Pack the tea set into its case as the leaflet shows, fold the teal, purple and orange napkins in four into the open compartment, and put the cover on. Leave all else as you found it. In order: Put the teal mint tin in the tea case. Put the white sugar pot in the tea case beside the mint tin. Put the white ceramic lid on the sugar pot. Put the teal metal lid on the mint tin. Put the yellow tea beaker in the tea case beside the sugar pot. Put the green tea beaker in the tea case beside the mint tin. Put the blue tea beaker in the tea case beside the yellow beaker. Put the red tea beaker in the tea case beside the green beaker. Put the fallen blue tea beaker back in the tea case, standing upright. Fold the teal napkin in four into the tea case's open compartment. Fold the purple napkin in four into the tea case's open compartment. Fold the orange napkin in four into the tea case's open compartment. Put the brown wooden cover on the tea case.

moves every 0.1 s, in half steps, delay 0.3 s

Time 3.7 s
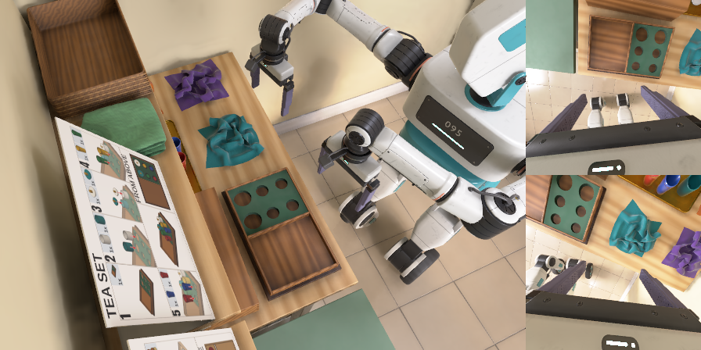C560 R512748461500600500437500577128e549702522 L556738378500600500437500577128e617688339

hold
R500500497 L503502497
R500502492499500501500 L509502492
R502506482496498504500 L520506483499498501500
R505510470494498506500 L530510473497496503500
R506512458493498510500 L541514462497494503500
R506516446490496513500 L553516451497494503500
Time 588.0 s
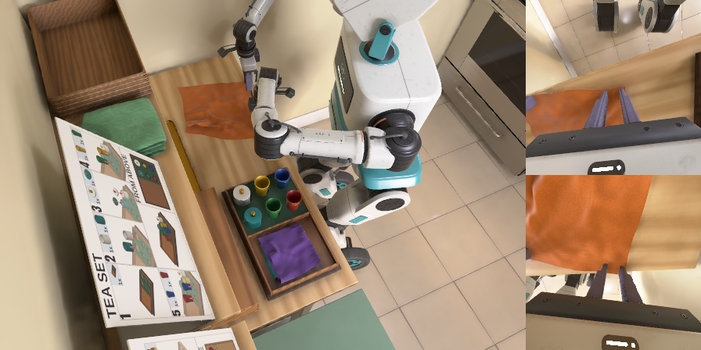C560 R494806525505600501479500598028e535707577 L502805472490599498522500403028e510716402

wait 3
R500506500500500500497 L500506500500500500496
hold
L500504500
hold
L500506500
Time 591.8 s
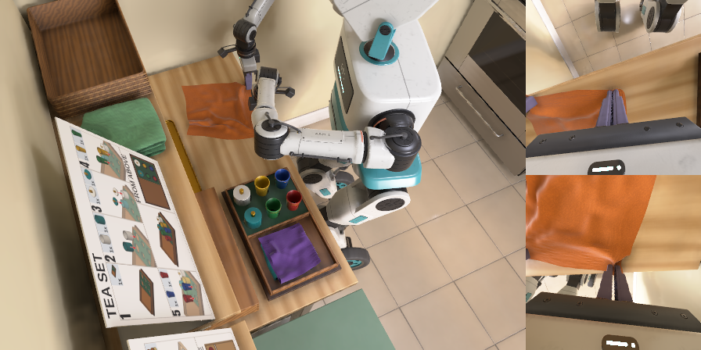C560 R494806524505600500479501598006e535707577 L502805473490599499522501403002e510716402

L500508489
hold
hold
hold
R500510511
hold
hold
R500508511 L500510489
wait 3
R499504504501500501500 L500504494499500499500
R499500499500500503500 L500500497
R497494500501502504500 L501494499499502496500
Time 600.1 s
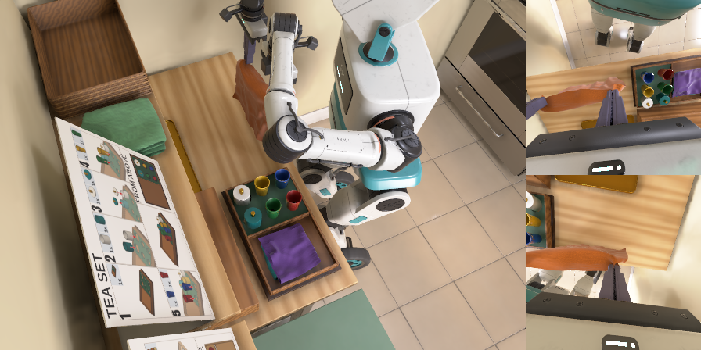C560 R495745497495600498461500592002e530683566 L514739452495600498539500408002e517682379

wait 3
L500502497
R501502499
R504504496500502500500 L500504494
R504506493500504500500 L500506492497502500500
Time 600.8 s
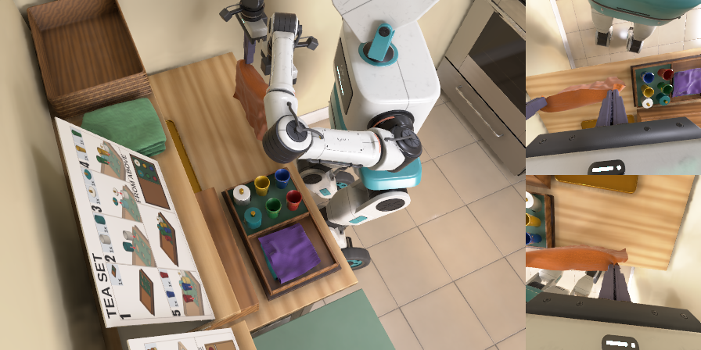C560 R495744497495600498461500592002e530683566 L514739452495600498539500408002e517682379

R506508492500504500500 L500508489500504500500
R506510492500504500500 L500510486500506500500
R504510490500504500500 L497510486
R502510490500504500500 L496510487500504500500
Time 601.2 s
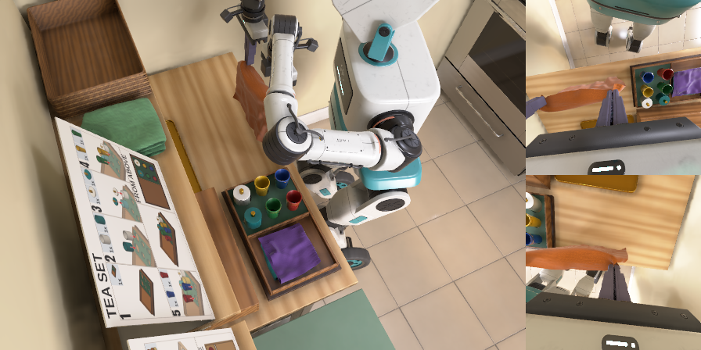C560 R495745496495600498462500592002e529683565 L514740451495600498539500408002e517682378

R496510490 L492510489
R490510490 L489510489500502500500
R485510493e492496489 L485512490
R479510493e492496489 L480510491499500501500
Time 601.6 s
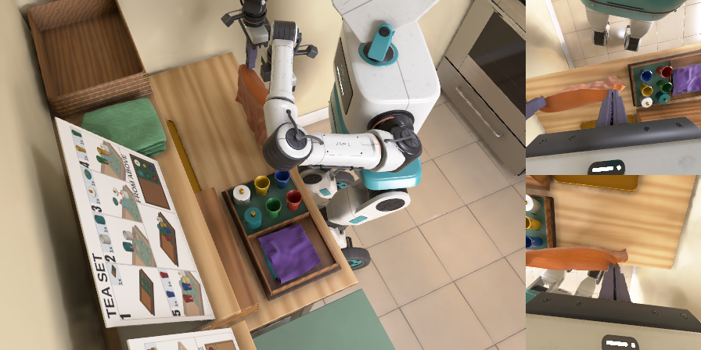C560 R496747494495600498465500594002e528683564 L513742448495600498535500406002e517684375

R475508491 L475510491
R472508491499502501500 L472510491499500501500
R470510493 L470510490
R470512493500500503500 L470512490500500503500
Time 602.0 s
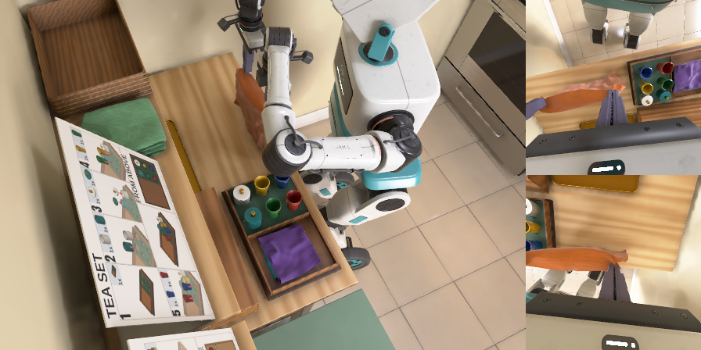C560 R493750492495600498465500594002e526683562 L510745446495600498534500406002e517686373

R469514491 L470516490
R468518490500500503500 L470520490499500504500
R468522490499500504500 L469524491
R469524491499498504500 L469526491497498503500
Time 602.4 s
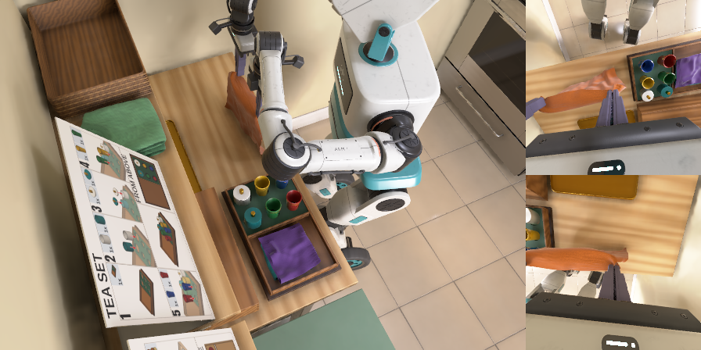C560 R487752490494600498466500594002e523684559 L503747444494600497534500406002e517688371

R468526493499498504500 L470528490497498503500
R466526491499498504500 L470528490499498504500
R466526491499500504500e487508487 L469530491
R468526490499500504500e487504484 L470530490500498503500
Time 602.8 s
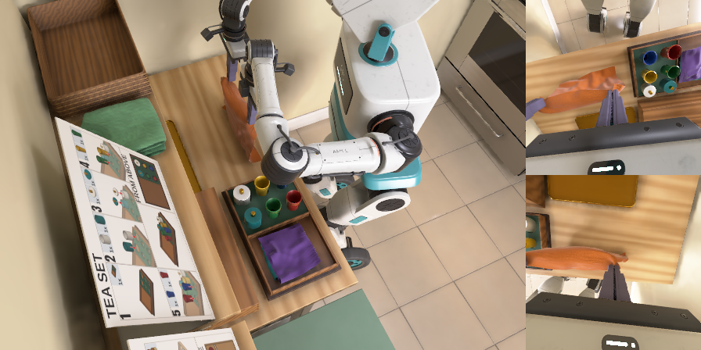C560 R480756488492600497465500594002e520686556 L497752442492600496535499406002e516691371

R469526491 L470528490499500504500
R470526493499498504500 L472528491499500504500
R473526493 L475530491
R473526493500500503500 L476530490500498503500
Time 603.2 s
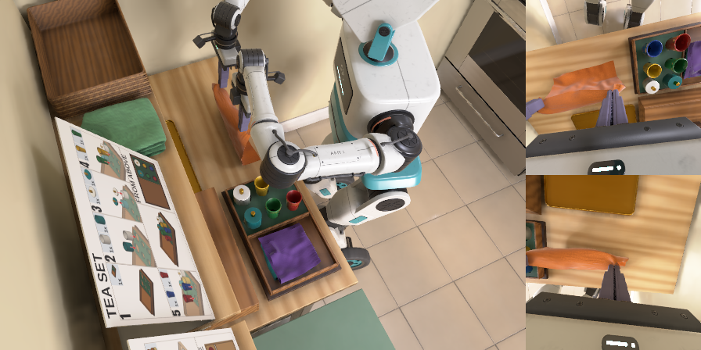C560 R473762486490599496465500594002e517688553 L490759440490599495536499407002e515694370

R473528493500500503500 L476528490499498504500
R473528493499498504500 L475528491
R473526493 L476530493
R475526491500500503500 L477530491500498503500
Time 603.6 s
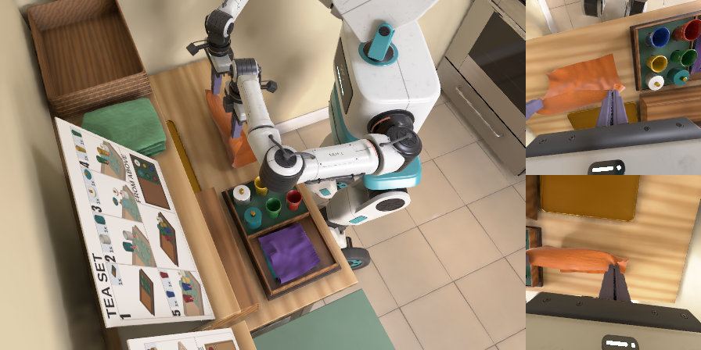C560 R467768484488599495464500593002e514691550 L484765438488599495536500407002e515698369

R475526491500500503500 L477528491499498504500
R477524494499500504500 L477526491
R479522496 L482524496499500501500
R482518496500500503500 L486520494
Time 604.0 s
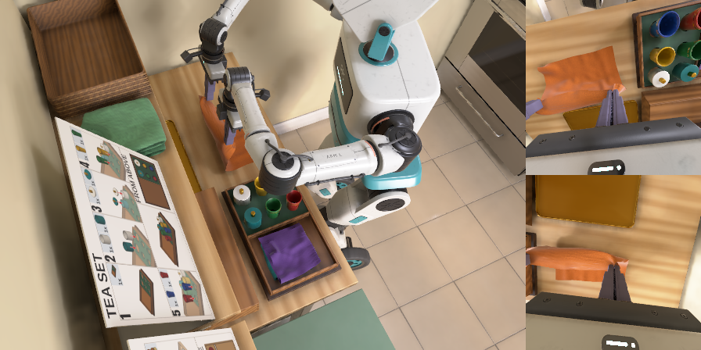C560 R461774482486599494463500593002e512695547 L479772436486599494537500407002e514701369

R489512497 L490512496
R493506499 L493506496499498501500
hold
L500502500
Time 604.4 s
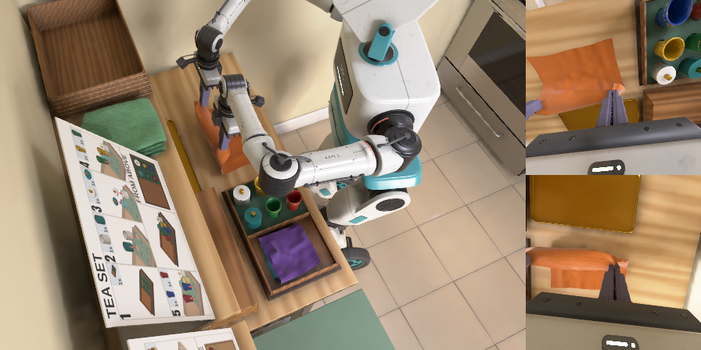C560 R456779480485599494463500593002e510698545 L475777435485599493537499407002e514704370

R500500500
L500500500500500500500
hold
hold
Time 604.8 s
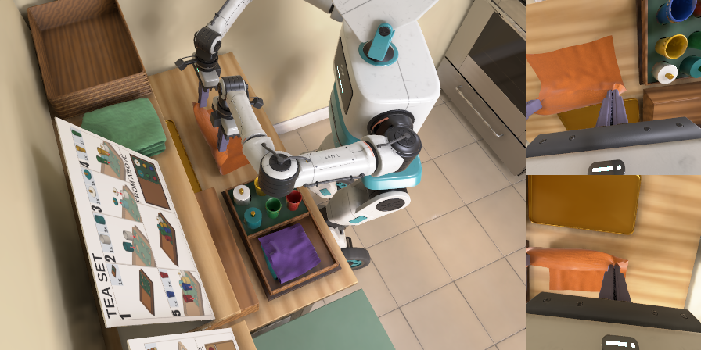C560 R456779480484599494463500593002e509698544 L474778434484598493538499407002e513704370

hold
R501500501 L503500500
R504502504 L504502501
R510504507500498500500 L510504504501500499500
R513504510501498499500e506494509 L514506509
R517506514e504494507 L520508512501500496500
R521508516501500496500 L524512516501500496500
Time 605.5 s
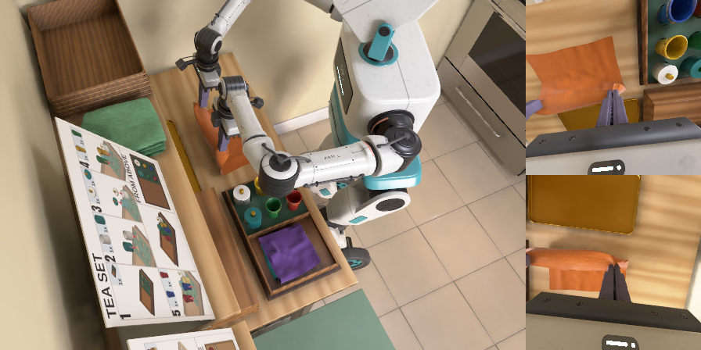C560 R456780480484599494463500593002e510698545 L474778435484598493538500407002e513704370

R522512517501500496500 L524514516501498496500
R522514517501498496500 L525516514501498496500
R521516516501498496500 L525518514501498496500
R521518516503498494500 L524520516501498496500
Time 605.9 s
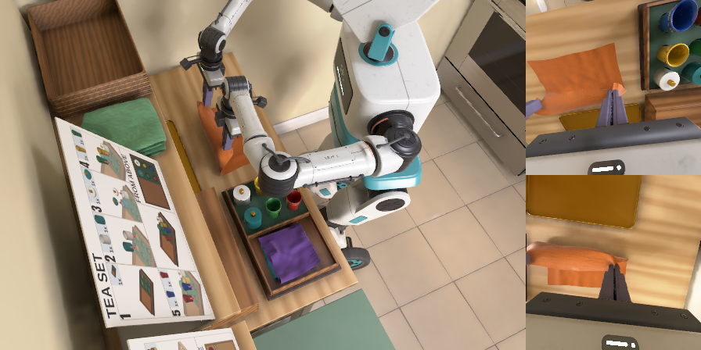C560 R460781483486599494462500593002e511698547 L478780437486599495537500407002e513705371

R518520516 L522520514501500496500
R517520514503500497500 L521522513501498496500
R517520514504498496500 L520522512501498496500
R515520513 L517524511501498496500
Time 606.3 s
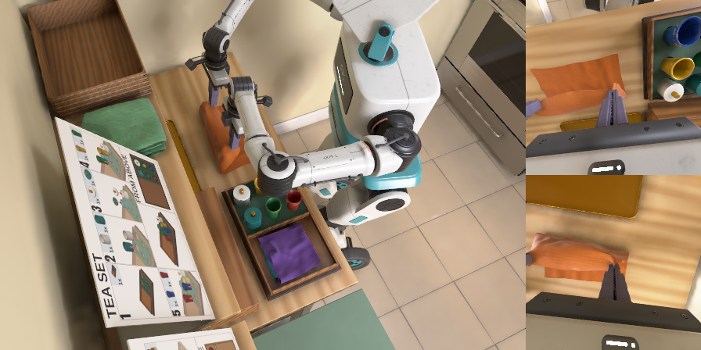C560 R465784486489599495461500592002e512699550 L484783441489599496539500408002e513707372

R514522511501500496500 L517524511501500496500
R513524513501500496500 L515524510501500496500
R511524511 L514524509e499508507
R510522510501498499500 L513524507500498497500e499508507
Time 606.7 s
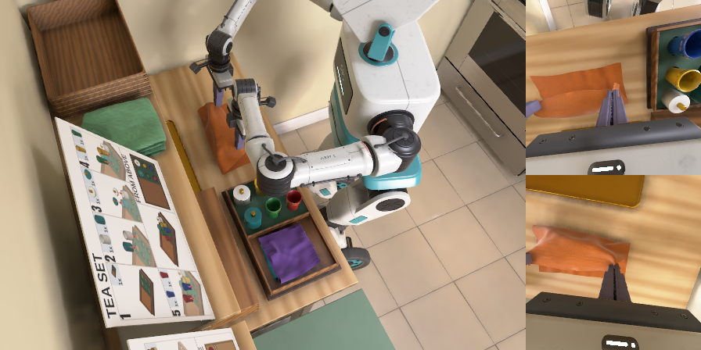C560 R468789489492600497460500592002e513701552 L488788444492600497540500408002e512711374

R508520509 L511522509500498497500e499510507
R507520507501500499500 L510522507e499508507
R507520507e499502499 L508520506e499508504
R504518507 L507518504
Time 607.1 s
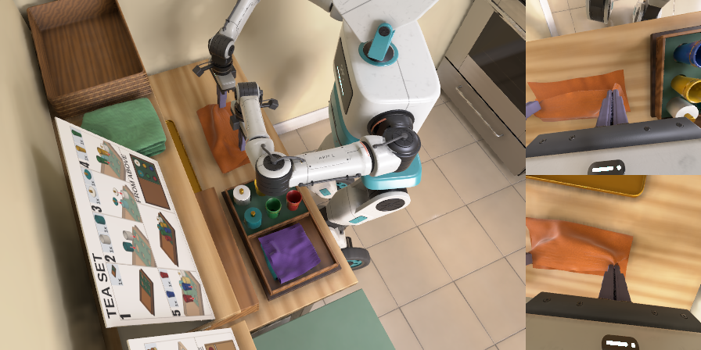C560 R471794491494600497459500591002e513703553 L491793446494600498540500408002e512713375

R501514504500498500500 L506516503
R503512503 L504512501500498500500
R500508503 L501508501
R500504503 L500504500
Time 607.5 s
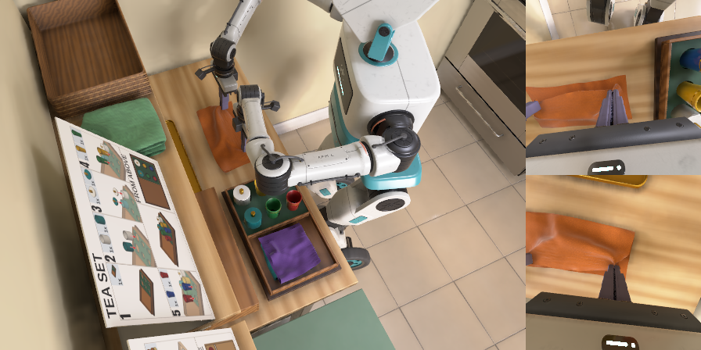C560 R473798493495600498459500591002e513704554 L493798447495600498540500408002e511715377

R500502503 L500502500
hold
hold
R500502500
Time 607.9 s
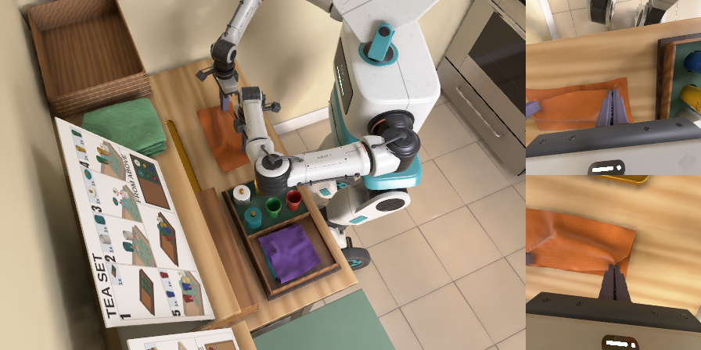C560 R473800493495600497458500591002e513705554 L493800448495600498541500409002e511716377

L499502499
R497504500501502501500 L497504497499502499500
R496506499 L496506496
R497506500500502500500 L494508497
R497506500500504500500 L494508497
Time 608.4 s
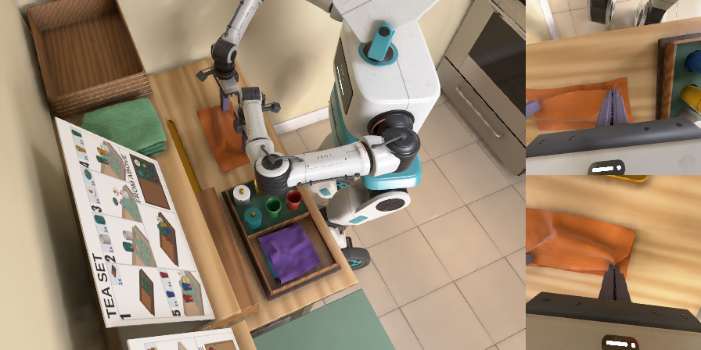C560 R473800493495600498459500591002e513705554 L493800448495600498541500409002e511716377

R499508499 L497508500
R499508496 L497508500499502501500
R499508496500500503500 L496508501
R500508494 L497508503
